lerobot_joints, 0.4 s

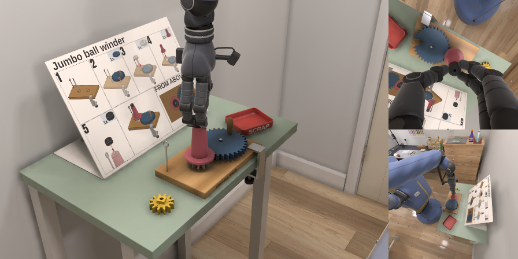R joints 143 17 -108 110 -70 46 63, 591 50 156, 0 1 -100, -51 86 1, 19, tips 0 -21 176, 15 21 178, -15 20 178. Torso joints 320. Base. Camera -44 681 651, 62 -60 -51, -70 -71 -1
{"j1.pos": 142.8, "j2.pos": 16.8, "j3.pos": -107.9, "j4.pos": 109.7, "j5.pos": -70.0, "j6.pos": 46.5, "j7.pos": 62.7, "grip.pos": 12, "thumb_x.pos": 0.0, "thumb_y.pos": -20.9, "thumb_z.pos": 176.4, "index_x.pos": 15.2, "index_y.pos": 20.6, "index_z.pos": 178.3, "middle_x.pos": -15.2, "middle_y.pos": 20.3, "middle_z.pos": 178.4, "t1.pos": 319.6, "forward.pos": 0.0, "left.pos": 0.0, "turn_left.pos": 0.0}

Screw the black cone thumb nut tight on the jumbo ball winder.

{"j1.pos": 139.8, "j2.pos": 17.4, "j3.pos": -103.9, "j4.pos": 109.3, "j5.pos": -75.0, "j6.pos": 45.0, "j7.pos": 106.0, "grip.pos": 3, "thumb_x.pos": 0.0, "thumb_y.pos": -13.0, "thumb_z.pos": 172.9, "index_x.pos": 15.2, "index_y.pos": 13.3, "index_z.pos": 175.5, "middle_x.pos": -15.2, "middle_y.pos": 12.2, "middle_z.pos": 175.8, "t1.pos": 319.3, "forward.pos": 0.0, "left.pos": 0.0, "turn_left.pos": 0.0}
